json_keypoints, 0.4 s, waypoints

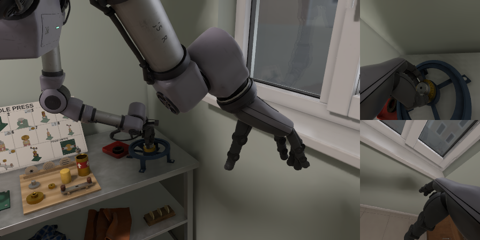R 487 -386 411, 0 0 -100, 100 0 0, 96, tips 15 -12 123, 26 105 124, 5 106 125, -16 106 122, -40 102 103. L 342 382 86, 0 -1 -100, -35 -94 1, 36, tips 15 -22 124, 23 -73 125, 5 -72 125, -11 -40 66, -27 -38 59. Base. Camera 253 -793 674, 19 91 -37, 98 -21 -1
{"right": {"points": [486.6, -386.0, 531.4, 428.7, -386.2, 411.4, 544.7, -386.2, 411.4], "thumb": [15.0, -12.1, 123.1], "index": [25.9, 105.4, 124.4], "middle": [5.0, 106.3, 125.3], "ring": [-16.1, 106.2, 121.7], "little": [-39.7, 102.0, 103.2]}, "left": {"points": [341.4, 383.3, 206.1, 332.0, 355.8, 86.4, 351.2, 408.0, 85.8], "thumb": [14.9, -21.9, 124.1], "index": [22.8, -72.5, 124.9], "middle": [5.0, -72.4, 125.2], "ring": [-11.3, -40.5, 65.8], "little": [-27.1, -37.8, 59.0]}, "base": [0.0, 0.0, 0.000]}

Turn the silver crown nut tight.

{"right": {"points": [486.7, -386.2, 531.6, 428.7, -386.2, 411.6, 544.7, -386.2, 411.6]}, "left": {"points": [342.9, 382.6, 206.4, 356.0, 358.3, 86.4, 329.3, 407.2, 86.5], "thumb": [14.9, -21.6, 124.2], "index": [22.7, -72.6, 124.9], "middle": [5.0, -72.3, 125.2], "ring": [-11.5, -40.5, 65.9], "little": [-27.5, -38.1, 59.0]}, "base": [0.4, 0.2, 0.000]}
